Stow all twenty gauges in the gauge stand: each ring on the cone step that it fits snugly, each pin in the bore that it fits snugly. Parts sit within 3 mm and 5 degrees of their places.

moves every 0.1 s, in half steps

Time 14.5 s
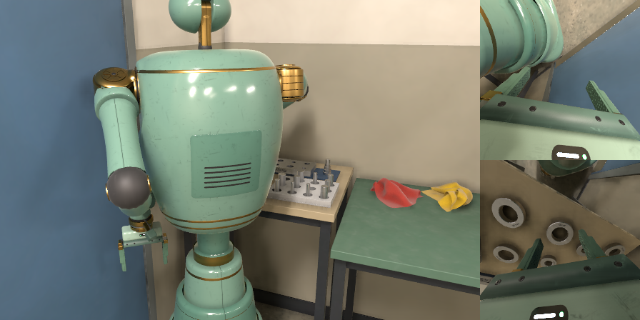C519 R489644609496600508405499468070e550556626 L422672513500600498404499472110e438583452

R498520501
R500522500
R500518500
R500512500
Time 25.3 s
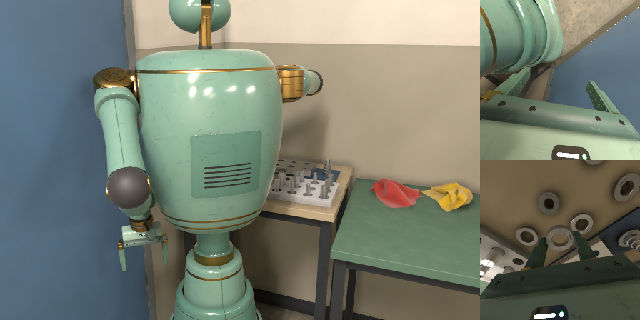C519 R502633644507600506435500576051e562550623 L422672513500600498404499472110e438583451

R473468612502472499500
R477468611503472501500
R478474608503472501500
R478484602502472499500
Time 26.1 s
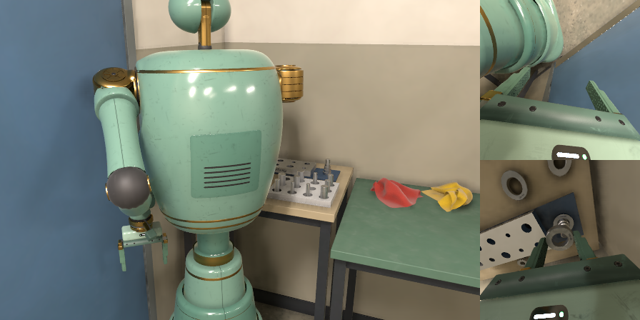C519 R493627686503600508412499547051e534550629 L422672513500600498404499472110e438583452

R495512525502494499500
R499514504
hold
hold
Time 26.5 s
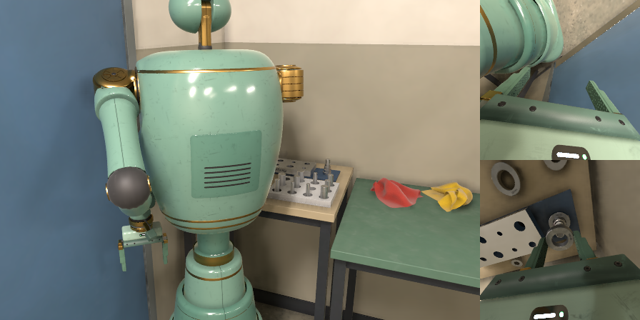C519 R492629688504600509411499546051e529552629 L422672513500600498404499472110e438583452

hold
hold
R499510498
R499522498
R497528499
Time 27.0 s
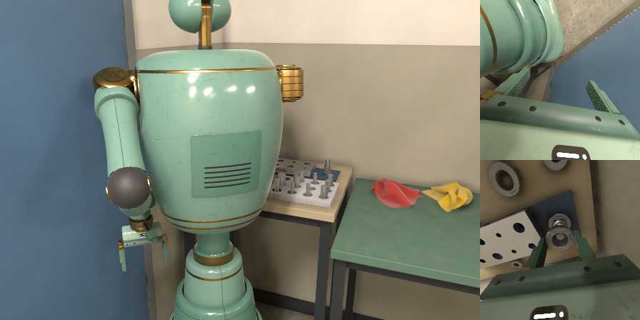C519 R492631688504600509411499546051e529554628 L422672513500600498404499472110e438583452

R498530501
R499532498
R501532497
R502526499
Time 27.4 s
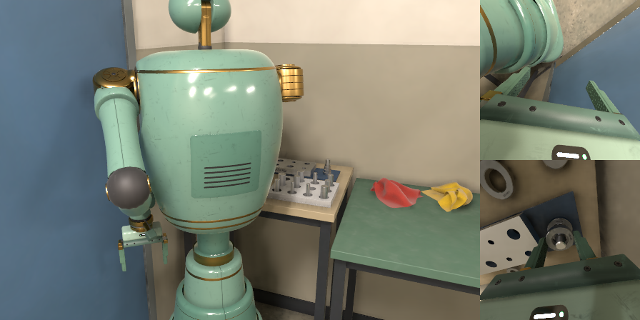C519 R492638688504600509411499546051e526559627 L422672513500600498404499472110e438583452

R500522500
R501518502
R500516500
R500514500
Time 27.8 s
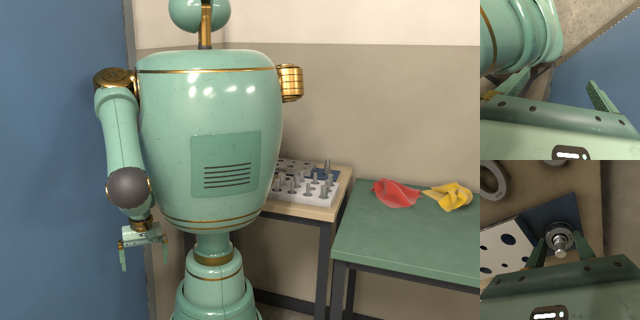C519 R492643688503600509411499546051e523562626 L422672513500600498404499472110e438583452

R500510500
hold
hold
R500500500500500500514
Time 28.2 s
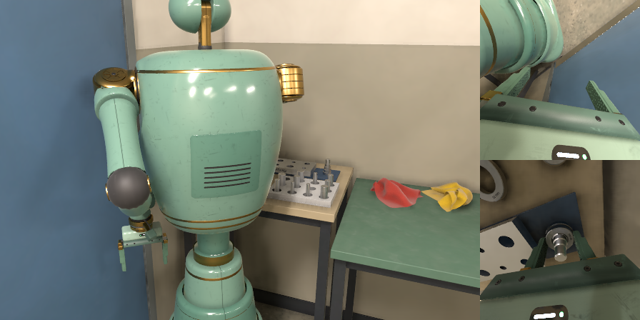C519 R492644688503600509411499546051e521563626 L422672513500600498404499472110e438583452

R500500500500500500511
hold
hold
R499496498
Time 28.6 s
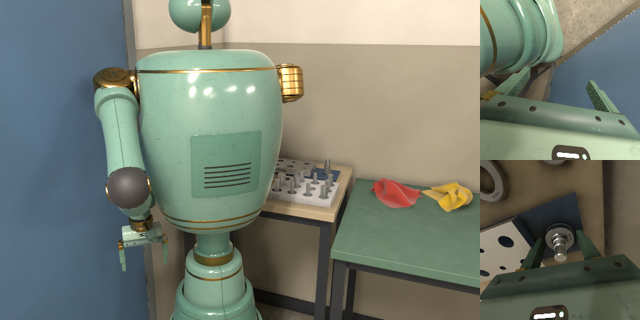C519 R492644688503600509411499546062e521563626 L422672513500600498404499472110e438583452

R499486496
R497474490
R488470475500498500500
R477472455500496500500
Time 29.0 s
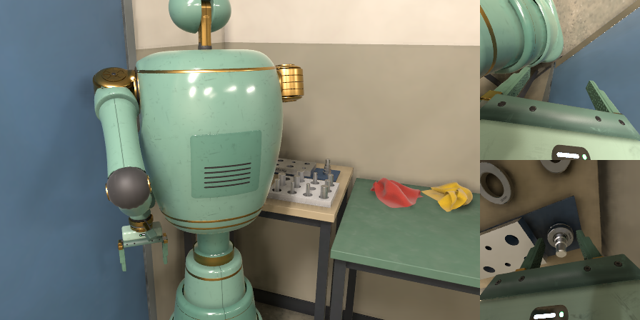C519 R491640685504600509411499545062e527559627 L422672513500600498404499472110e438583452

R463482432500496500500
R455494414498496501500
R452504404498494501500
R451510402500494500500
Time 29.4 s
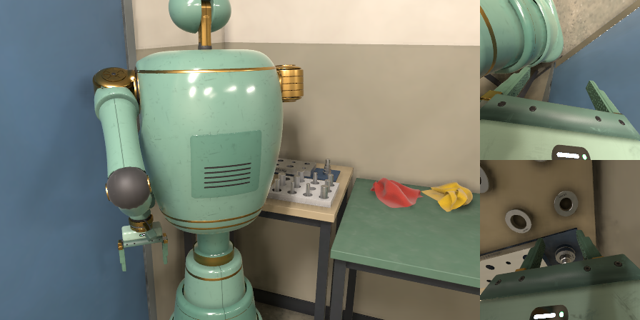C519 R482638668503600509409499542062e534554628 L422672513500600498404499472110e438583452

R451516402500494500500
R450520405498494501500
R455518414498494501500
R463512424
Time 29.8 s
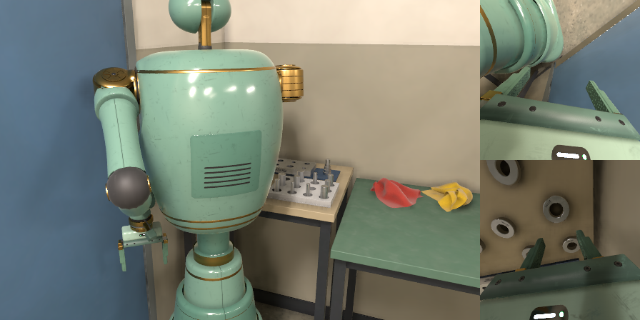C519 R471642648503599510407499538062e531555628 L422672513500600498404499472110e438583452

R474506445498498501500
R483504468
R493502485
R499500496500498500500
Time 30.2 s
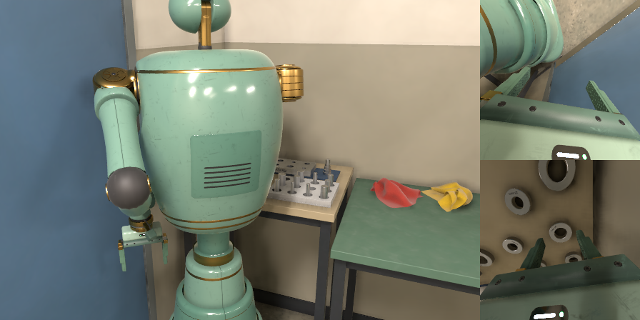C519 R468643640502600509407499537062e529556628 L422672513500600498404499472110e438583452

hold
hold
R498510501
R497522499
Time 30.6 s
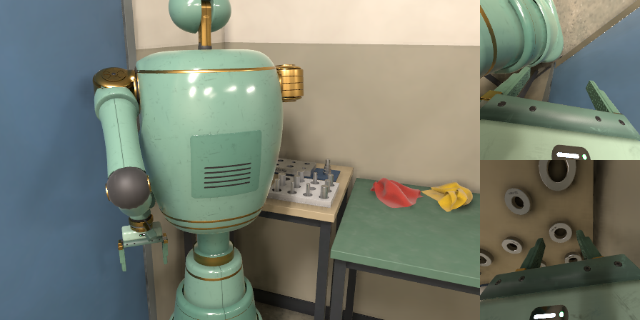C519 R467644640502600509407499536062e529557628 L422672513500600498404499472110e438583452

R498526501
R498522501
R500516500
R500510500
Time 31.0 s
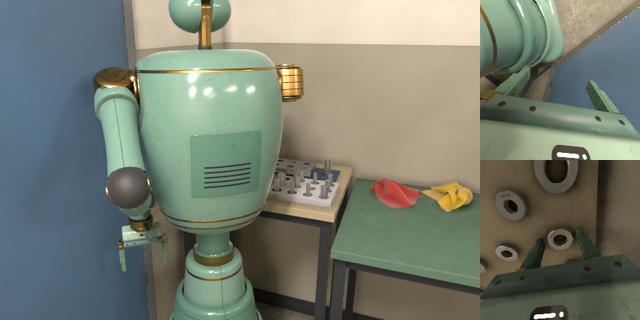C519 R467649640502600509407499536062e527560627 L422672513500600498404499472110e438583452

hold
hold
R500500500500500500460
R500500500500500500460
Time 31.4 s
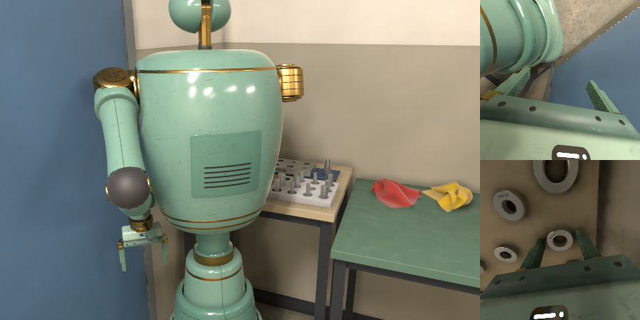C519 R467649640502600509407499536060e527560627 L422672513500600498404499472110e438583452

R502500499500500500460
R502500499500500500490
R500500500500500500490
R500500500500500500490
R500498500
R501486504
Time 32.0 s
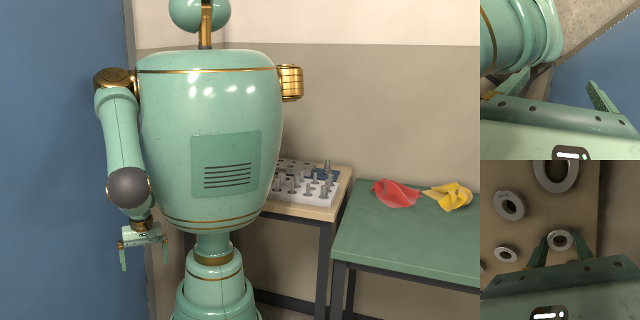C519 R467650640502600509407499536047e527560627 L422672513500600498404499472110e438583452

R504472513
R516462535
R527456556
R536448572
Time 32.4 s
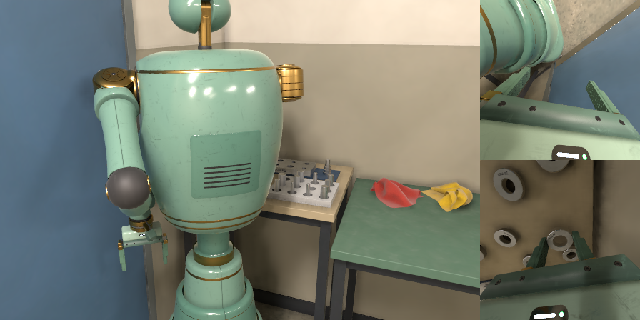C519 R470642648502600509407499536047e530555628 L422672513500600498404499472110e438583452

R543448579
R546450582
R548454583
R550460583
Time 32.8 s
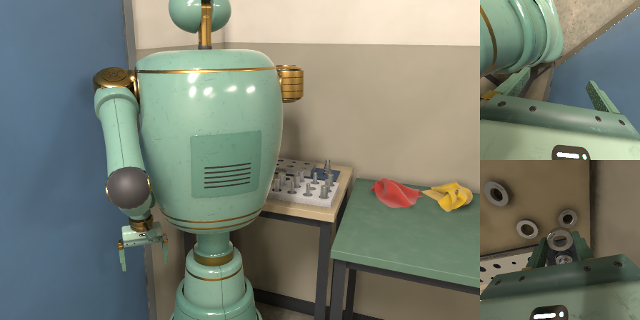C519 R480632665502600509407499536047e536549629 L422672513500600498404499472110e438583452

R548468581
R542478577
R539486574
R529496558
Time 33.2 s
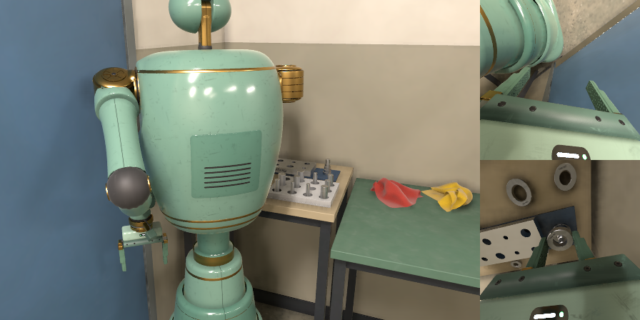C519 R490627682502600509407499536047e534548629 L422672513500600498404499472110e438583452

R519506540
R511512520
R504512505
R500508500
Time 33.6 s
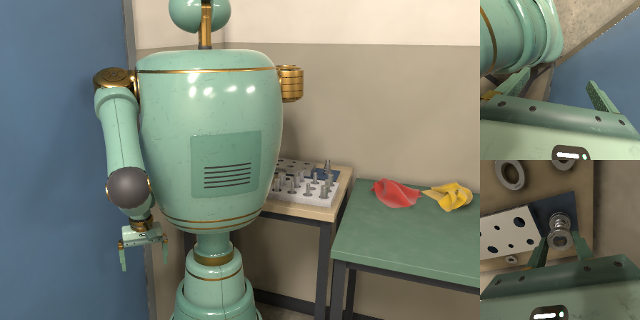C519 R493629688502600509407499536047e531551629 L422672513500600498404499472110e438583452

hold
hold
hold
hold
R499508498
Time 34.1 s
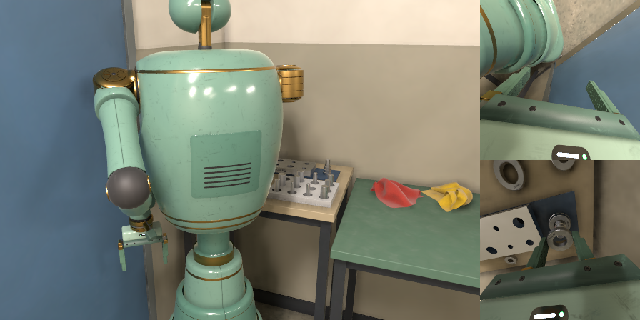C519 R492629688502600509407499536047e531551629 L422672513500600498404499472110e438583452

R497520499
R497528499
R498530501
R500528500
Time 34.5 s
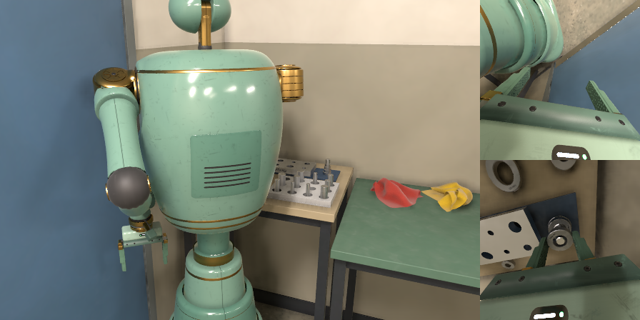C519 R492635688502600509407499536047e528555628 L422672513500600498404499472110e438583452

R498524501
R498522501
R499518503
R500512500
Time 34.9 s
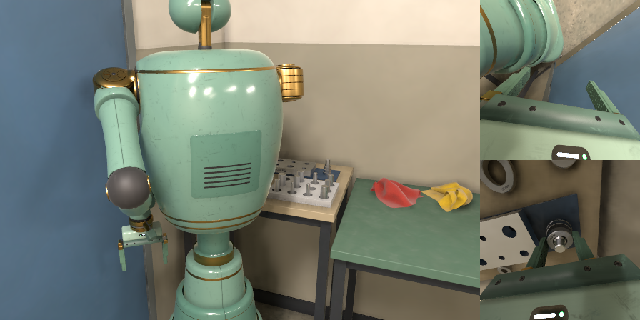C519 R492640688502600509407499536047e525559627 L422672513500600498404499472110e438583452

R500508500
R501504502
hold
hold
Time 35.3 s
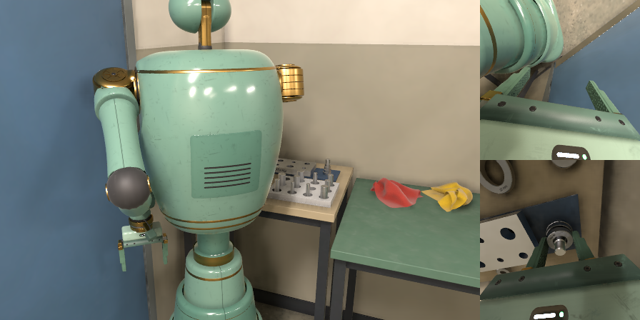C519 R492641688502600509407499536047e524560627 L422672513500600498404499472110e438583452

hold
R500500500
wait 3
R500498500
hold
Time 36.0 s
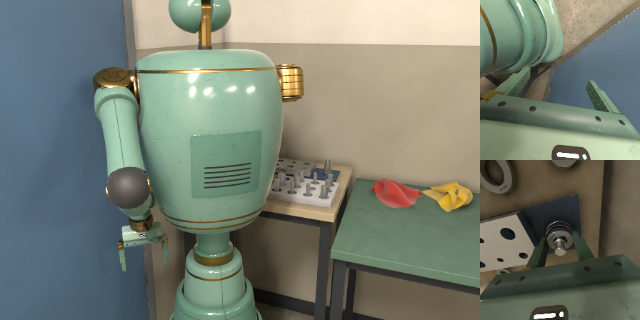C519 R492641688502600509407499536047e525560627 L422672513500600498404499472110e438583452

hold
hold
R500500500500500500515
R500500500500500500511
hold
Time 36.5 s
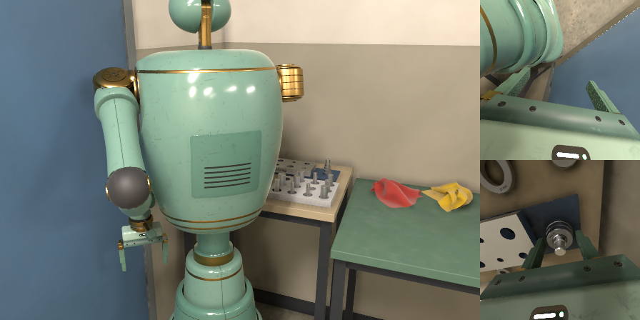C519 R492641688502600509407499536058e525560627 L422672513500600498404499472110e438583452

hold
R499494498
R501478496
R502464487
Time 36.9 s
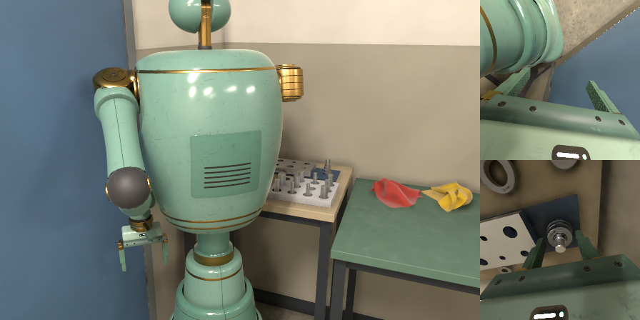C519 R492638687502600509407499536058e526558627 L422672513500600498404499472110e438583452

R503468459
R505480431
R504490410
R504498402
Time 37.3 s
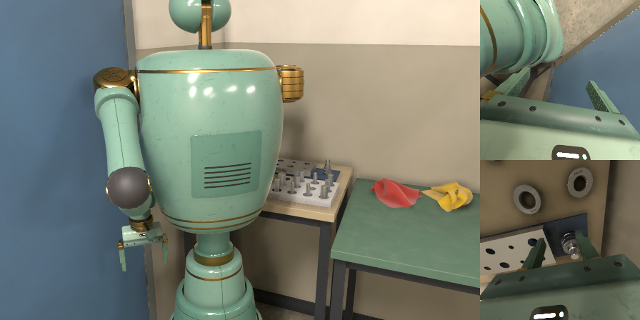C519 R493634672502599510407498536058e541550628 L422672513500600498404499472110e438583452

R505508399
R505516399
R506524397
R506528397
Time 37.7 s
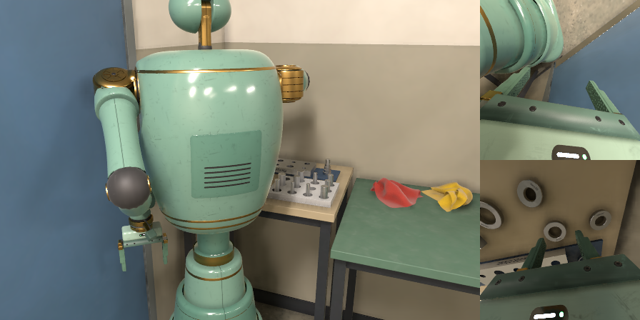C519 R494638650502599510407498536058e551549627 L422672513500600498404499472110e438583452

R503528398
R497524408
R499518431
R502512453
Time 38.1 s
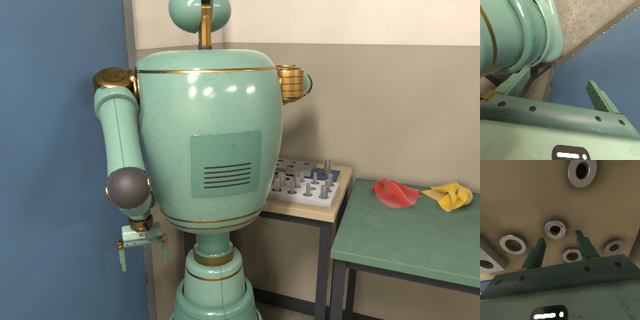C519 R494643633502600510407499536058e554552626 L422672513500600498404499472110e438583452

R501504479
hold
hold
R503512501
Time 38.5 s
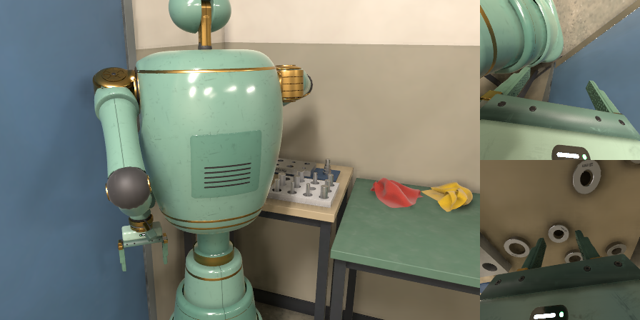C519 R494643631502600509407499536058e554552625 L422672513500600498404499472110e438583452

R504524501
R504526501
R504522501
R503516501
